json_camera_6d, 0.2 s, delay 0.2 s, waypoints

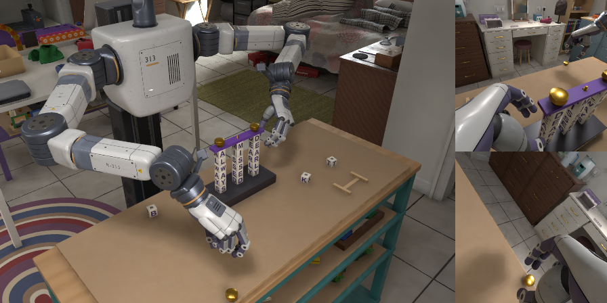R -6 208 887, 1 84 54, 93 19 -31, 37, tips 15 20 125, 24 73 125, 7 73 125, -10 40 66, -22 39 60. L 108 -39 1205, -53 84 14, -51 -45 74, 39, tips 15 -20 125, 23 -74 125, 6 -74 125, -10 -40 66, -22 -39 59. Base. Camera 1564, -1 -85 -53
{"right": {"position": [-0.006, 0.208, 0.887], "rotation": [0.367, -0.506, 0.781, 0.930, 0.190, -0.313], "gripper": 0.037, "thumb": [0.015, 0.020, 0.125], "index": [0.024, 0.073, 0.125], "middle": [0.007, 0.073, 0.125], "ring": [-0.010, 0.040, 0.066], "little": [-0.022, 0.039, 0.060]}, "left": {"position": [0.108, -0.039, 1.205], "rotation": [-0.678, -0.317, -0.663, -0.508, -0.448, 0.735], "gripper": 0.039, "thumb": [0.015, -0.020, 0.125], "index": [0.023, -0.074, 0.125], "middle": [0.006, -0.074, 0.125], "ring": [-0.010, -0.040, 0.066], "little": [-0.022, -0.039, 0.059]}, "base": [0.000, 0.000, 0.000]}

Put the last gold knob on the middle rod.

{"right": {"position": [0.004, 0.260, 0.854], "rotation": [0.329, -0.505, 0.798, 0.944, 0.168, -0.283], "gripper": 0.040, "thumb": [0.015, 0.020, 0.125], "index": [0.024, 0.075, 0.125], "middle": [0.007, 0.073, 0.125], "ring": [-0.010, 0.040, 0.066], "little": [-0.021, 0.039, 0.058]}, "left": {"position": [0.107, -0.037, 1.206], "rotation": [-0.673, -0.321, -0.666, -0.513, -0.447, 0.733], "gripper": 0.040, "thumb": [0.015, -0.020, 0.125], "index": [0.023, -0.075, 0.125], "middle": [0.006, -0.075, 0.125], "ring": [-0.010, -0.040, 0.066], "little": [-0.022, -0.039, 0.059]}, "base": [0.000, 0.000, 0.001]}
